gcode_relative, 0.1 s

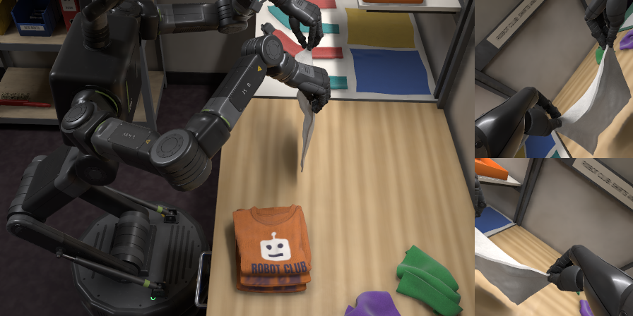R 562 -110 1132, 14 14 -98, 99 8 15, 0, tips 15 45 124, 22 53 126, 4 50 125, -13 47 122, -28 49 109. L 559 118 1133, 21 0 -98, -91 38 -19, 1, tips 15 -38 125, 21 -53 126, 10 -56 127, -13 -47 122, -28 -49 109. Base. Camera 426 -1119 2009, -3 68 -74, 100 5 0

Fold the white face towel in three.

T1 G91 G1 X0.0 Y0.0 Z0.0 A0.0 B0.0 C0.0 S0.4
T2 G91 G1 X0.0 Y0.0 Z0.0 A0.0 B0.0 C0.0 S0.0
